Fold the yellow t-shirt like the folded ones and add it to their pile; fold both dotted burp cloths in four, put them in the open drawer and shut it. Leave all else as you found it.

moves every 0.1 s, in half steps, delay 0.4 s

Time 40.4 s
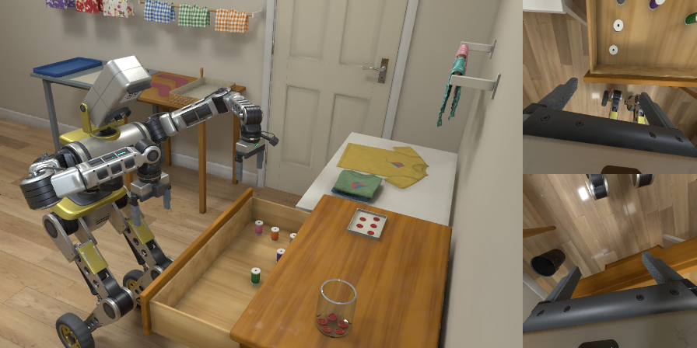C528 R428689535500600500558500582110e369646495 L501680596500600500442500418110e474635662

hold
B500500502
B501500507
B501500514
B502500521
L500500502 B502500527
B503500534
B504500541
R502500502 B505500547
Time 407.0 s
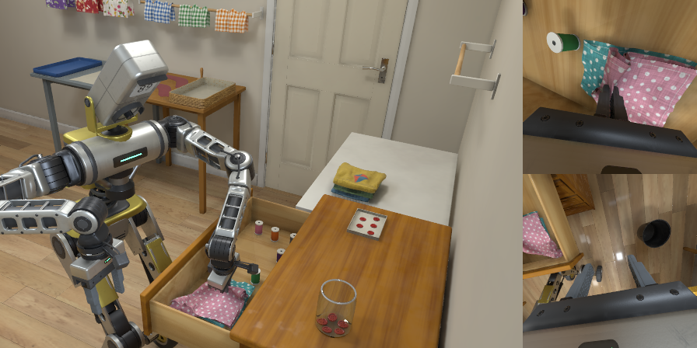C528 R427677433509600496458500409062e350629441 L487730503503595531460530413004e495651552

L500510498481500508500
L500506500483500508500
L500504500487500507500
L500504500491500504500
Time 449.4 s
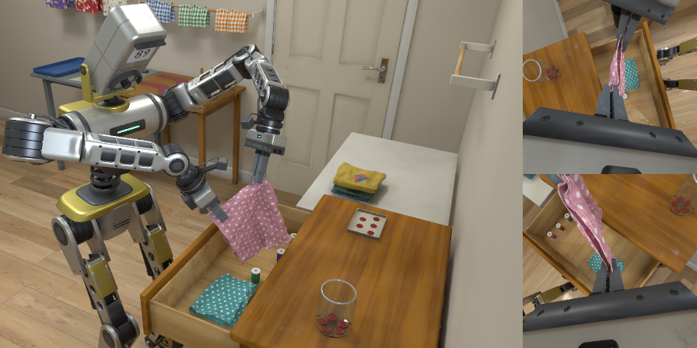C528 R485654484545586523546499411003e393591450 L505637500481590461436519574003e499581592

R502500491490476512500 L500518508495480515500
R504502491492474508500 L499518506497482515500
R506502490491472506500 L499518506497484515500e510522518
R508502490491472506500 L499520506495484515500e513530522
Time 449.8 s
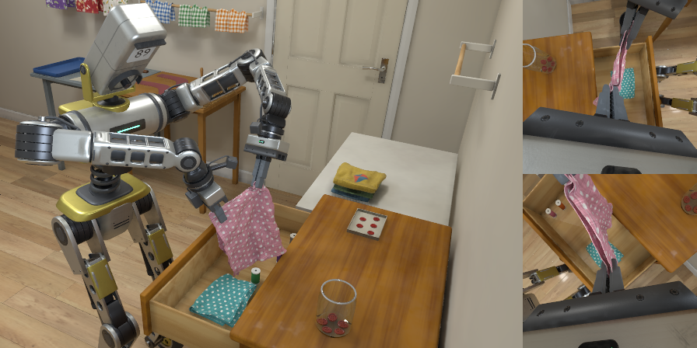C528 R485654482532592523559500419003e399592452 L505641501478586453424515563003e502585598

R512500491493472506500 L499518506495484515500e511526522
R512500489493472506500 L497518507497484515500e506518519
R514500489491472506500 L497516505497484515500
R514502489493476506500 L497516505497486513500
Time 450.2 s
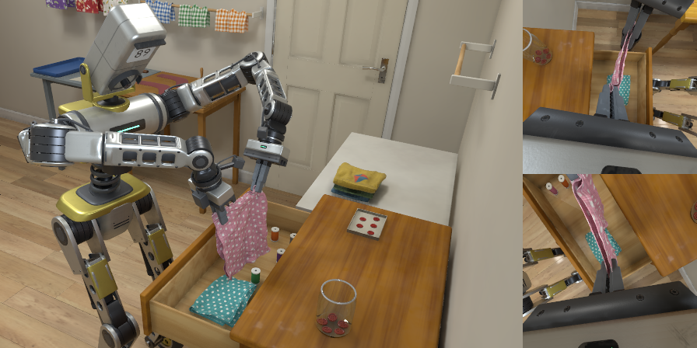C528 R486654480520595522575499434003e404594455 L505646503475581447414506551003e504589602

R512500491495480505500 L499512506496488511500
R508500492495484503500 L499508504498490509500
R507500494496488501500 L497506503499492506500
R503500495498494500500
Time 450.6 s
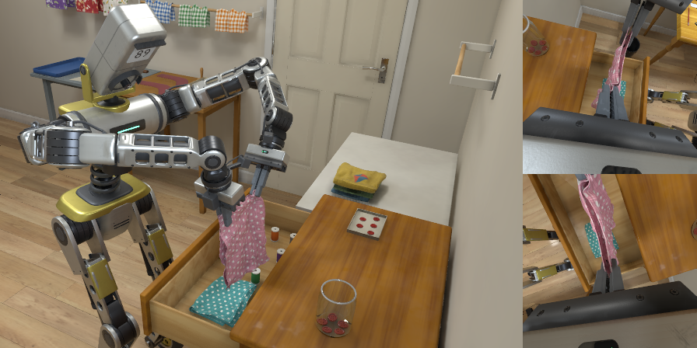C528 R489654478513597520586499449003e411597459 L504649504473577442409499542003e505593605

R502500498 L500502502
hold
hold
hold
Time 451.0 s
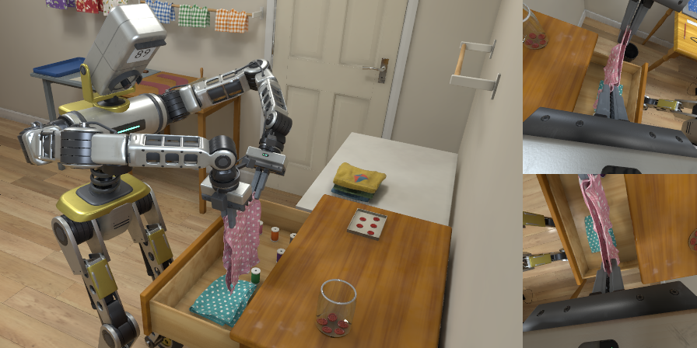C528 R490654477509598519591500458003e414598461 L504651504472574439407494535003e505594607

hold
hold
hold
hold
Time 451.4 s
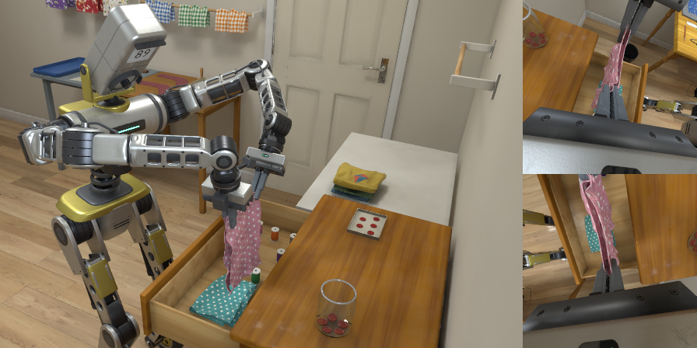C528 R491654477508598519591500459003e414598461 L504651504472574439407494535003e505594607

hold
hold
hold
hold
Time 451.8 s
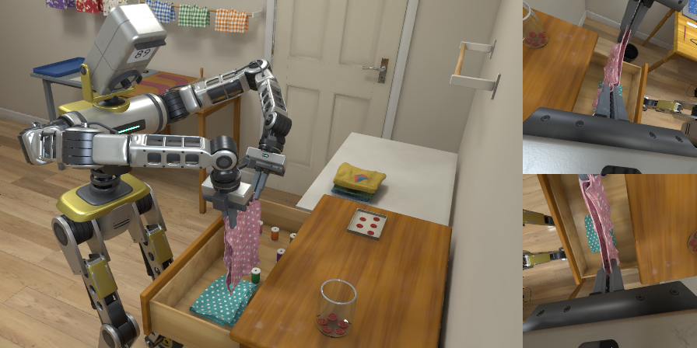C528 R491654477508598519591500459003e414598461 L504651504472574439407494535003e505594607

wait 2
R503508495 L503508497
R507518492 L507518494
R510530490 L510530492
R510536490 L510536490
R508540492 L508540492
R507540494 L507540492
R505538497 L505538495
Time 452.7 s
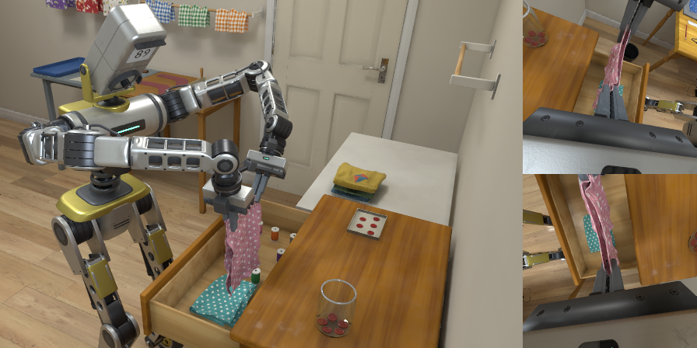C528 R492659476508598519591500458003e415600461 L505655503472574439407494535003e506596605

R502538498 L502538498
R498540500 L498540500
R494540501 L495540503
R489538505 L489540507
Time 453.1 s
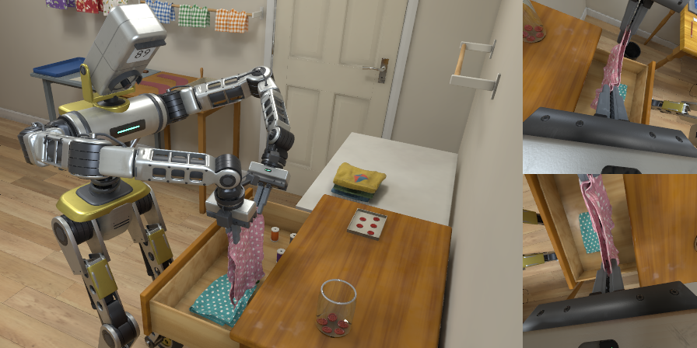C528 R493667474508598519591500458003e417605461 L506664502472574439407494536003e508600602

R487536507e494508491 L487538507
R485536507e492504492 L485536507502500500500
R481534508 L484532510
R477530509 L478530511
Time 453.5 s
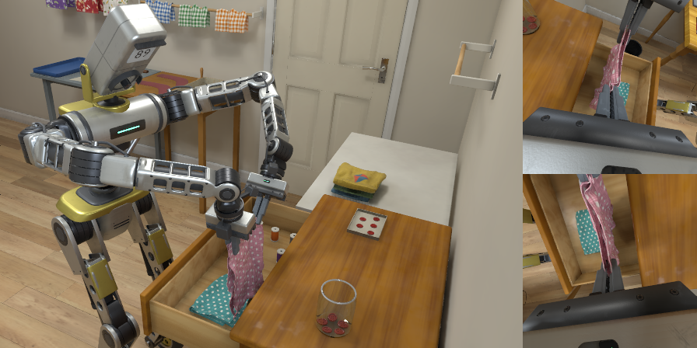C528 R492675475508598518591500458003e416608460 L505672502472574439407494536003e509603601

R474526512 L474528512
R472526512 L472528514
R470526515 L472526514
R470526515 L472526514
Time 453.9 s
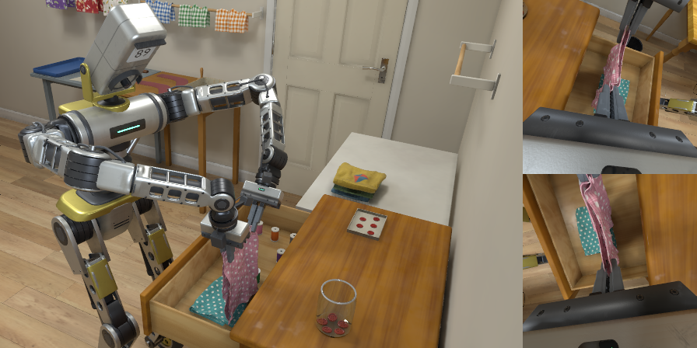C528 R488682477509598518591500458003e414610457 L501678504472575440407494536003e509605601

R472526512 L472528514
R474528512 L472528514
R474528512 L472528514
R472528512 L474528512
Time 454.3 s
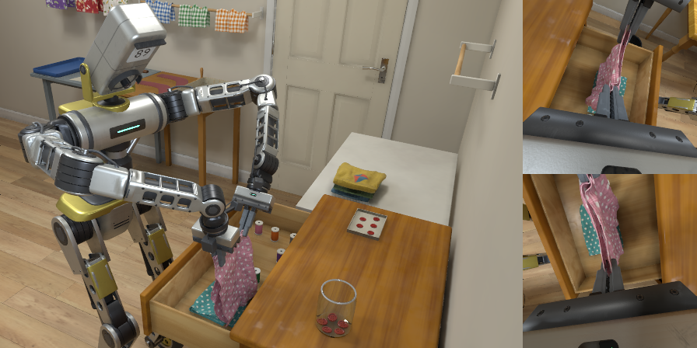C528 R482688480509598518591500458003e411610454 L495685507472575440407494536003e509605602

R472528512 L474528512
R474528512 L474528512
R474528512 L474528514
R476530511 L476530513
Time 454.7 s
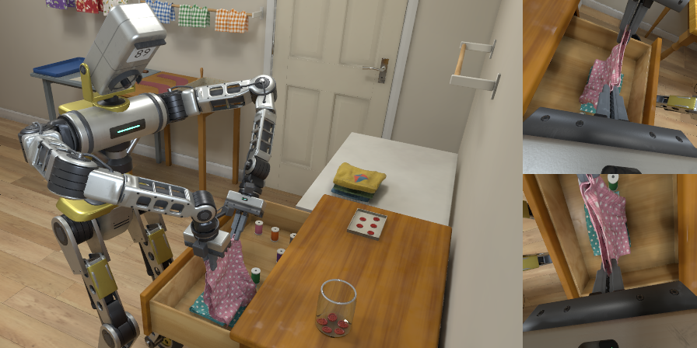C528 R477693482509598518591500458003e408611452 L490690510472575440407494536003e509605600

R478530511 L478530511
R479528509e498502498 L479528509
R483522508 L484524510
R489516507 L487518507
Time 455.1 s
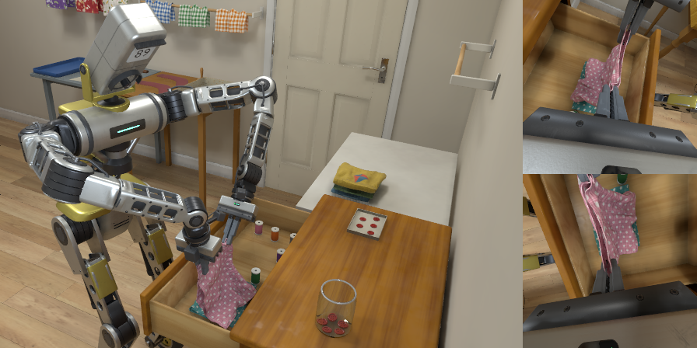C528 R471700485509598518591500458003e407613451 L484697512472575440407494536003e509606598

R493512504 L493514504
R496508501
hold
hold
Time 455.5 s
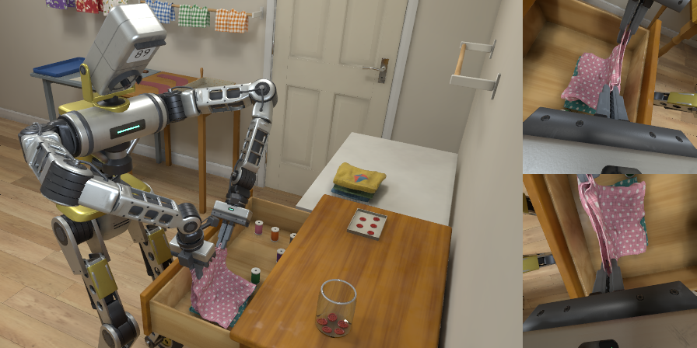C528 R468704487509598518591500458003e407614451 L481701514472575440407494536003e510607594

L500500500
hold
hold
hold
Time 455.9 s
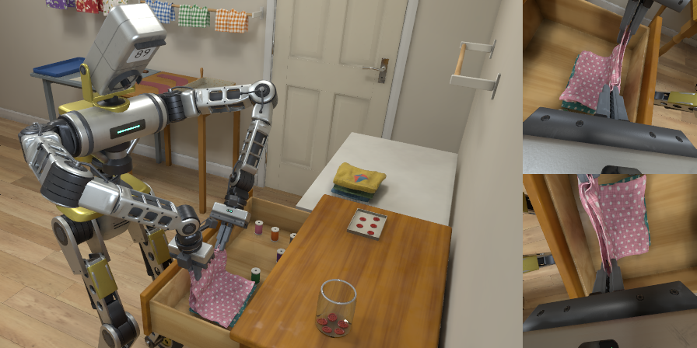C528 R467705487509598518591500458003e407614451 L480702514472575440407494536003e510608594

hold
hold
hold
hold
hold
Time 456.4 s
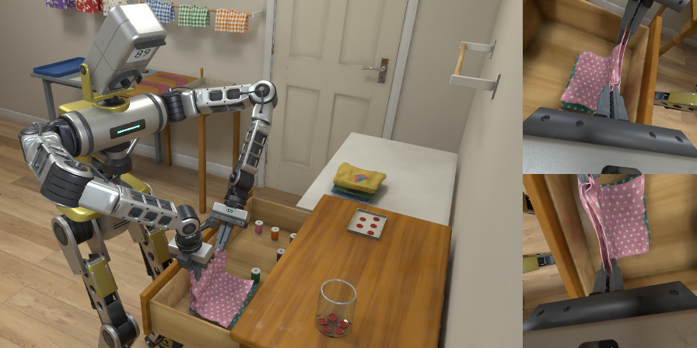C528 R467705487509598518591500458003e407614451 L480702514472575440407494536003e510607594

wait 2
Le503510512
hold
Le504514518
Le503524524
Le504530528
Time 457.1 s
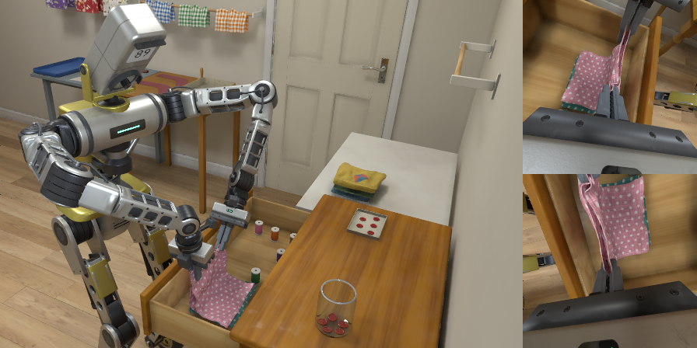C528 R467705487509598518591500458003e407614451 L480702514472575440407494536003e510608594

Le503538534
Le501550543
Re498504498 Le499554541
Re498500498 Le496552538
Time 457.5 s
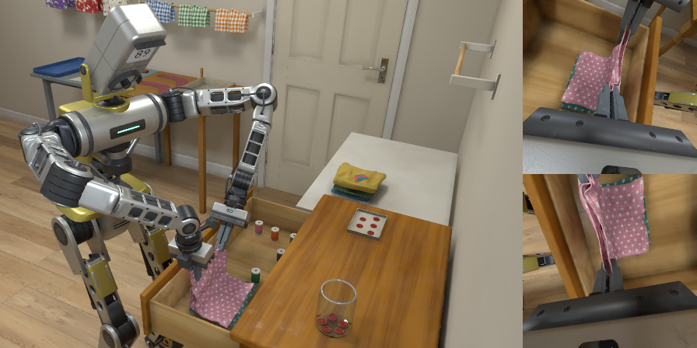C528 R467705487509598518591500458003e407614451 L480702514472575440407494536003e510613599

Le494550536
Le491554533
Le490548527
Le489546523
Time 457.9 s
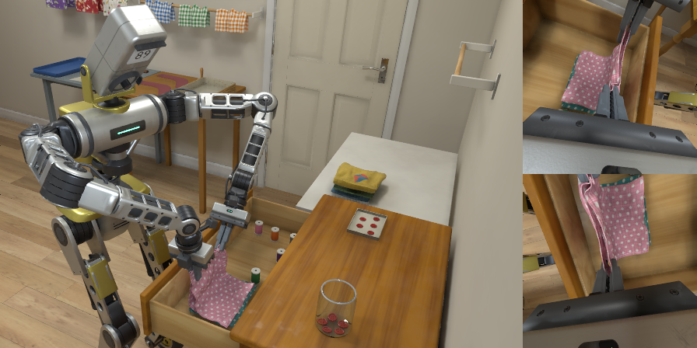C528 R467705487509598518591500458003e406614450 L480702514472575440407494536003e510623607

Le487546523
Le486546520
Le484546518
Le483544516
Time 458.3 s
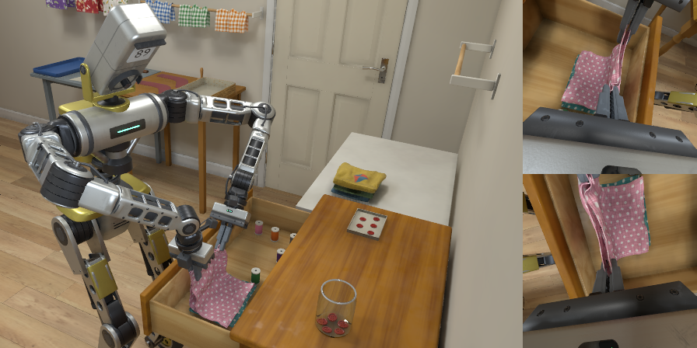C528 R467705487509598518591500458003e407614451 L480702514472575440407494536003e508634613

Le481544515
Le478546513
Le478546511
Le475546510
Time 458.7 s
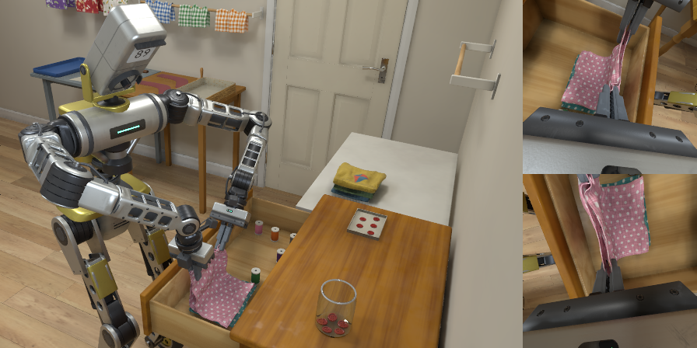C528 R467705487509598518591500458003e406614451 L480702514472575440407494536003e505644617

Le473548506
Le470550505
Le468552503
R498502500 L498504500e472542502
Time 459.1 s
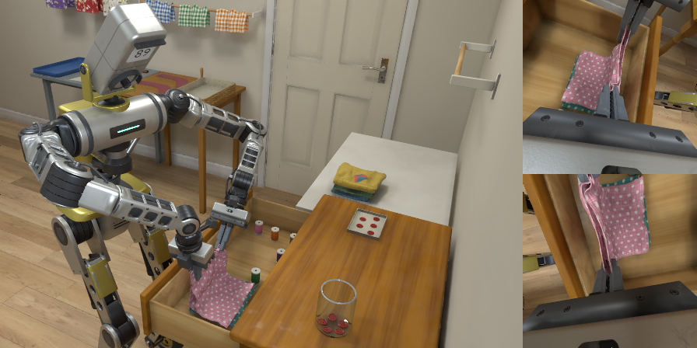C528 R467705487508598518591500458003e407614451 L480702514472575440407494536003e500653619

R494508501 L492510502
R490518502 L490520502
R490526502502500500500 L490526502498500500500
R494532501 L496532501
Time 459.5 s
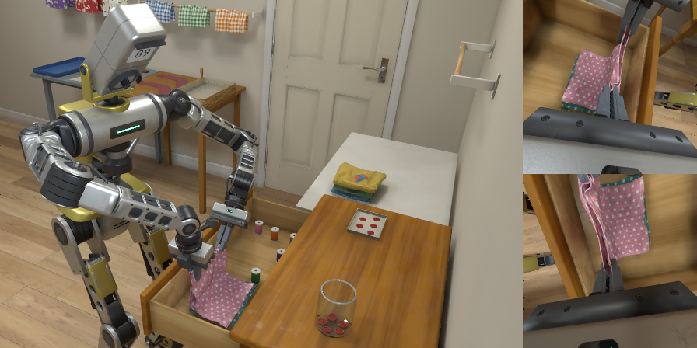C528 R467706487509598518591500458003e406614451 L480703514472575440407494536003e494663619

R500532498500498498500 L502532498502498498500
R505532497497498497500 L507534496503498495500
R511532495497500495500 L515532493503500493500
R513532495 L517530492503500493500
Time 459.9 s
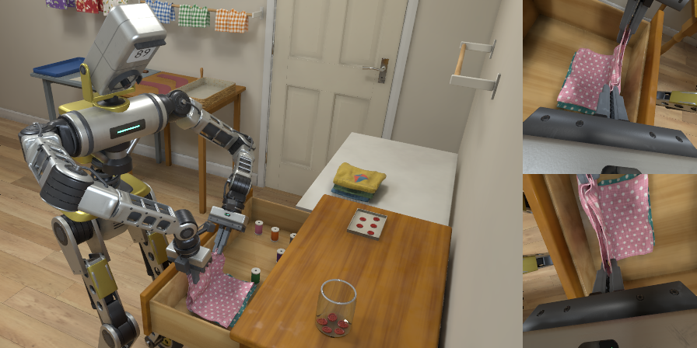C528 R465711487509598519591500458003e406617450 L478707514472574439407494536003e492666620

R515528493499500494500 L519528492500500492500
R517524492499500494500 L521526491500500492500e490516490
R518522490496500493500 L523524491501498494500
R520520489496500493500 L524524489501498494500
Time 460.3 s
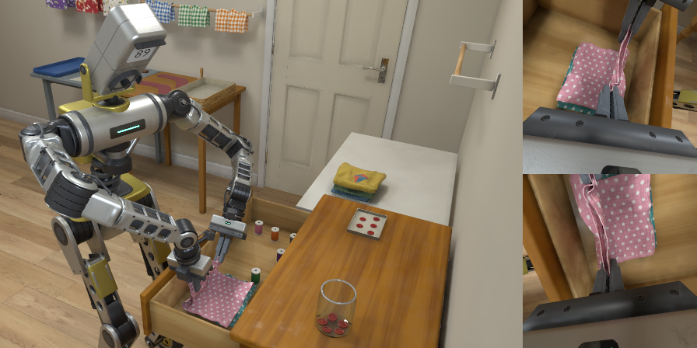C528 R467717486511598518591497459003e408622451 L481714513475576440407497536003e491668618

R522520489497500495500 L526524488500500492500
R522518489497500495500 L526524488500500492500
R522518489496500493500 L526522490500498492500
R522518487496500491500 L526522488500498490500
